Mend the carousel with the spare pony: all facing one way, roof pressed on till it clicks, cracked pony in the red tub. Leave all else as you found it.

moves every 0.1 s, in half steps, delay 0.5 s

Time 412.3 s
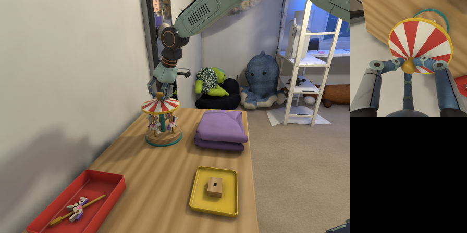C524 R480562442469590531468521408025t500481645i516509643m479510645e562471373

R500534504
R500538504
R499542503i469481475
R497504504500500500500
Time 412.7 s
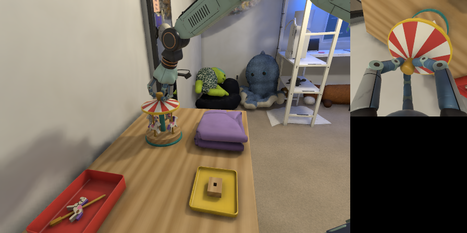C524 R480563442469590531468521408024t500481645i515509641m478508645e562472373

R493486508501500502500t500528481i477486484
Rt500525483m540477465
Ri479488483m540475464
Rt500524484i486490489m526479474
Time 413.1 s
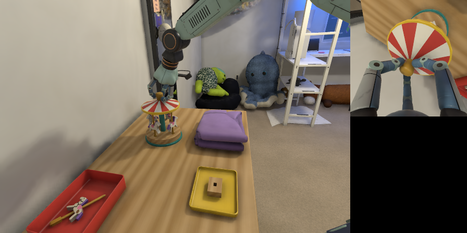C524 R481566441470590530468520407017t500485643i508506636m477508645e561473374

Rt500521486i495496501m520483480
Rt500520487i499499507m517482482
R503500501499502498500t500519489i500502509m513481487
R503498501t500495509i525517526m480502516
